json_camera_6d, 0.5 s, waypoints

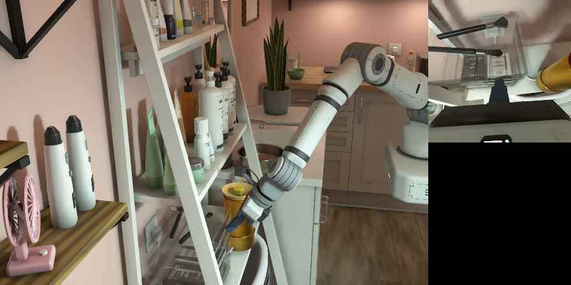R 47 231 1239, -58 68 44, 29 -33 90, 0. Camera 813, -2 -94 -33
{"arm": {"position": [0.047, 0.231, 1.239], "rotation": [-0.759, -0.652, 0.006, 0.291, -0.331, 0.898], "gripper": 0.000}}

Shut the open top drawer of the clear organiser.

{"arm": {"position": [0.042, 0.230, 1.241], "rotation": [-0.755, -0.656, -0.003, 0.283, -0.330, 0.901], "gripper": 0.000}}
